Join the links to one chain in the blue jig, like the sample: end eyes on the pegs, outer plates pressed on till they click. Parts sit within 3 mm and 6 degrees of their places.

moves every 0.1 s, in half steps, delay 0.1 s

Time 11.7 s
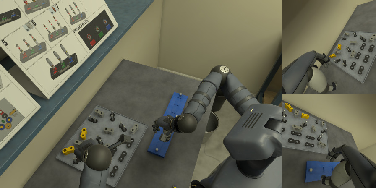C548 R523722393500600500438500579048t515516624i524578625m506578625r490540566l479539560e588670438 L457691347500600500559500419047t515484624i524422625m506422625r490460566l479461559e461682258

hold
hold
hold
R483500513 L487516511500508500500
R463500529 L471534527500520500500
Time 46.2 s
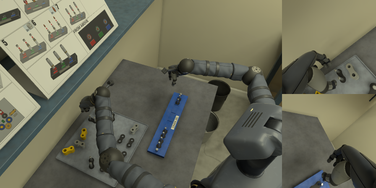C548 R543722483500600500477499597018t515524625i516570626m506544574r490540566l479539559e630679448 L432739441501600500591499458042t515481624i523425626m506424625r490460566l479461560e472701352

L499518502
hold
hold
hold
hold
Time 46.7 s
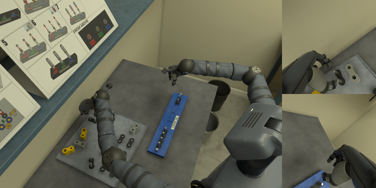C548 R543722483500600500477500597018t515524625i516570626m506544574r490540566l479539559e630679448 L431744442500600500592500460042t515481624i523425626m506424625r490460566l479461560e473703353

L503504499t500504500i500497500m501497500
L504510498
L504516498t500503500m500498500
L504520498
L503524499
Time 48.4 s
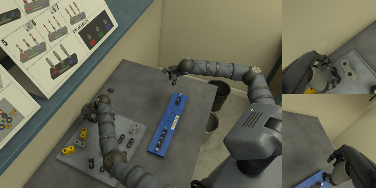C548 R543722483500600500477500597018t515524625i516570626m506544574r490540566l479539559e630679448 L432752441500600500592500460036t515479624i524429626m506428626r490460566l479461560e474707352

Lt500495499i500502499m500502499r500499499l500500499
Lt501493499i499503499r500500497l500500497
L500486500m500503499l501500497
L500460500i499504499r500500497
L513430498501506498500t500494499i500504499m500504499r500500497l501499498
L535410495501516498500r500500497l500500498
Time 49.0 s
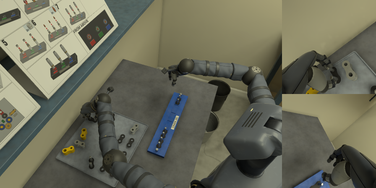C548 R543722483500600500477500597018t515524625i516570626m506544574r490540566l479539559e630679448 L432749441500600500592500460033t515478624i524431626m506429625r490460563l479461557e474705352

L562406492501526498500l500500498e470478471
L587414492502538497500i499502500r500499498l500499498
L607434490503546495500
L617450489501552494500
L623470487501556494500r499499499
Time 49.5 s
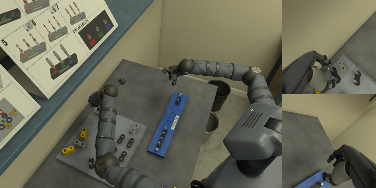C548 R543722483500600500477500597018t515524625i516570626m506544574r490540566l479539559e630679448 L451727440502600502577500436032t515478624i524432626m506429625r490459559l479459553e467702345

L626486489500558493500
L629496488500560491500e500514493
L630500489500562491500
L630502489500562493500
L631500492498562492500
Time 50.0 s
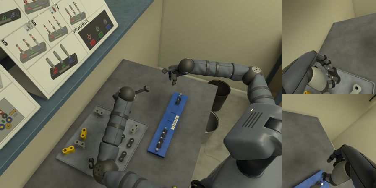C548 R543722483500600500477500597018t515524625i516570626m506544574r490540566l479539559e630679448 L484722437508600500533498406032t515478624i524432626m506429625r490459559l479459553e466705342

L629506491498558492500
L629516491498556492500
L626530489497552494500
L621542491497548494500
L603560492499538495500
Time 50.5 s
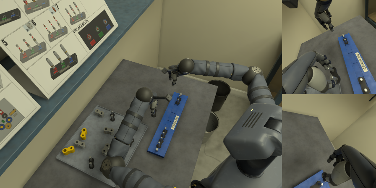C548 R543722483500600500477500597018t515524625i516570626m506544574r490540566l479539559e630679448 L519726434512599493481495402032t515478624i524432626m506429625r490459559l479459553e474710350

L573578493499526497500
L541582496499514497500
L515568497
L503544499
L498518499500500500500
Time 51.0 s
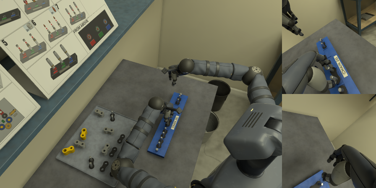C548 R543722483500600500477500597018t515524625i516570626m506544574r490540566l479539559e630679448 L536743433512599489460495409032t515478624i524432626m506429625r490459559l479459553e481721351

L500502500
hold
hold
L498500499500502496500
L497500501500504493500
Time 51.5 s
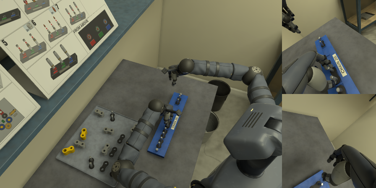C548 R543722483500600500477500597018t515524625i516570626m506544574r490540566l479539559e630679448 L536747433513599489460495409032t515478624i524432626m506429625r490459559l479459553e481722350

L497504501499502495500
L500508500
L502510501
L500506500
L502502501503500499500
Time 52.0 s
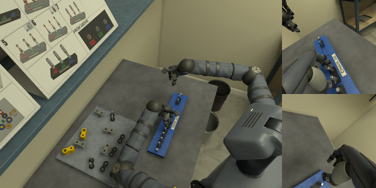C548 R543722483500600500477500597018t515524625i516570626m506544574r490540566l479539559e630679448 L536748433516598488458496409032t515478624i524432626m506429625r490459559l479459553e481723350

L501500503
L499500502506500497500
L497500498509500496500
L496500495507500500500
L498500499504500505500
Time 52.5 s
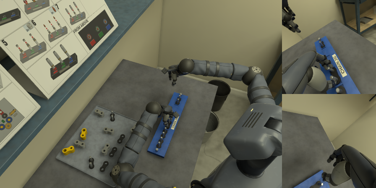C548 R543722483500600500477500597018t515524625i516570626m506544574r490540566l479539559e630679448 L536749433518598492458501409032t515478624i524432626m506429626r490459559l479459553e481725348

L503500499505500512500
L506500497507500516500
L507502495508500518500
L505502496508500518500
L504502498505500512500e496492502
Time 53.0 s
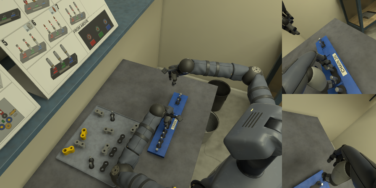C548 R543722483500600500477500597018t515524625i516570626m506544574r490540566l479539559e630679448 L536749433507600498458501409032t515478624i524432626m506429626r490459559l479459553e480724348

L503502499
R500500500 L501500498500500500500
L501500498499500495500
hold
hold
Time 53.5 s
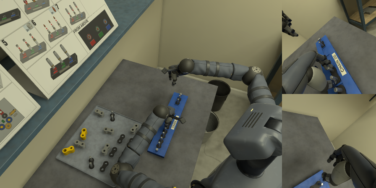C548 R543722483500600500477500597018t515524625i516570626m506544574r490540566l479539559e630679448 L537750432503600500458501409032t515478624i524432626m506429625r490459559l479459553e480724348

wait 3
L501502498
Lt499494499m501504499
hold
hold
L500502500t500497500i500501500m500502500
Lt501500500i499500500m499500500
Lt500501500i500498500m500499500
Lt500503500i500497500m500497500
Lt500504500i500496500m500496500
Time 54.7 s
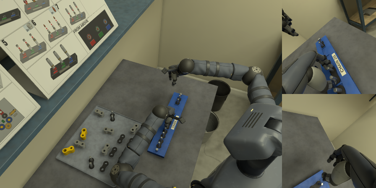C548 R543722483500600500477500597018t515524625i516570626m506544574r490540566l479539559e630679448 L537750432504600500458501409034t515479624i524432626m505428626r490459559l479459553e480724348

Li500497500
Lt500501500i500498500
Li500497500r500500501l500500501
L500486500i500497500
L500462500
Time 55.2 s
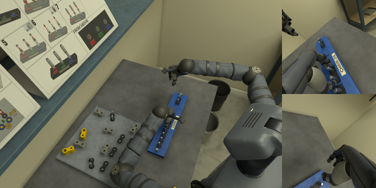C548 R543722483500600500477500597018t515524625i516570626m506544574r490540566l479539559e630679448 L537750432504600500458501409042t515482624i524426626m505424626r490459559l478459554e480724348

L485436503500498500500m501500500r500500502l500500501
L461418508500492500500r500502503l500500502
L433416512499486502500r500501505
L409424517499482502500r500501503l501502503
L396438521499478502500r500500502l501502503
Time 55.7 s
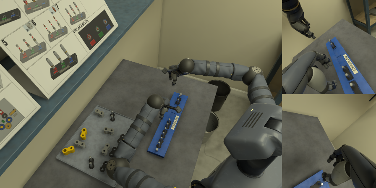C548 R543722483500600500477500597018t515524625i516570626m506544574r490540566l479539559e630679448 L526731434503600500465501406043t515482624i524425626m506424626r490460564l478459556e476715350

L386454522501476503500r500500502l501501503
L383470523501476503500
L379486523499474502500l500500501
L379502523499474502500
L379516523501476503500
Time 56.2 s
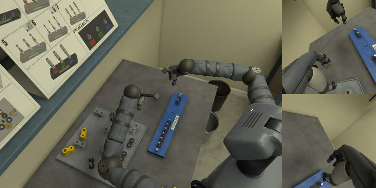C548 R543722483500600500477500597018t515524625i516570626m506544574r490540566l479539559e630679448 L495722440502600500487500401043t515482624i524425626m506424626r490460566l479461559e470707347

L385530524501476503500
L390548523501476503500
L400562519501480503500e499506495
L412570517501484503500
L436568512501488503500
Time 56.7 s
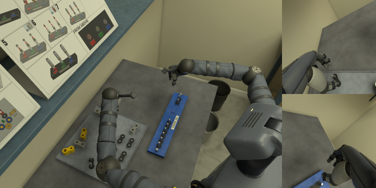C548 R543722483500600500477500597018t515524625i516570626m506544574r490540566l479539559e630679448 L465734446501600499507499400043t515482624i524425626m506424626r490460566l478461560e468706345

L468560507
L491540504502498501500
hold
L503504499
hold
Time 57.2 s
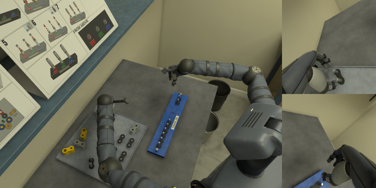C548 R543722483500600500477500597018t515524625i516570626m506544574r490540566l479539559e630679448 L459745447501600500512500401043t515482624i524425626m506424626r490460566l478461560e470710345

hold
L501510498t500503500i500497500m500497500
L502522497
L502528497499498502500
L501528498
